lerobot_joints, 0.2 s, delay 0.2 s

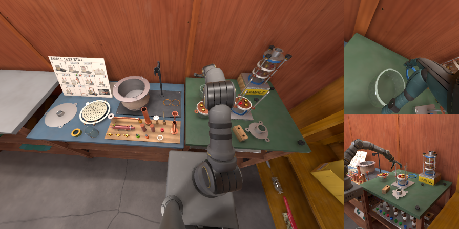R joints -12 44 -19 77 -13 30 43, 647 -49 87, 0 0 -100, 85 -52 0, 81, tips 13 -22 97, 17 98 99, 3 100 100. Torso joints 508. Base. Camera 10 163 666, 54 3 -84, 6 -100 0
{"j1.pos": -12.1, "j2.pos": 44.3, "j3.pos": -19.1, "j4.pos": 76.6, "j5.pos": -12.8, "j6.pos": 29.5, "j7.pos": 42.9, "grip.pos": 100, "thumb_x.pos": 12.6, "thumb_y.pos": -21.7, "thumb_z.pos": 96.9, "index_x.pos": 17.4, "index_y.pos": 97.8, "index_z.pos": 99.5, "middle_x.pos": 3.4, "middle_y.pos": 99.6, "middle_z.pos": 99.7, "t1.pos": 507.9, "forward.pos": 0.0, "left.pos": 0.0, "turn_left.pos": 0.0}

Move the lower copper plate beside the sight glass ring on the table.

{"j1.pos": 3.6, "j2.pos": 32.9, "j3.pos": -7.5, "j4.pos": 78.6, "j5.pos": -8.7, "j6.pos": 32.7, "j7.pos": 15.1, "grip.pos": 100, "thumb_x.pos": 12.6, "thumb_y.pos": -7.1, "thumb_z.pos": 104.6, "index_x.pos": 17.4, "index_y.pos": 85.8, "index_z.pos": 105.5, "middle_x.pos": 3.4, "middle_y.pos": 86.2, "middle_z.pos": 105.3, "t1.pos": 507.9, "forward.pos": 0.0, "left.pos": 0.0, "turn_left.pos": 0.0}
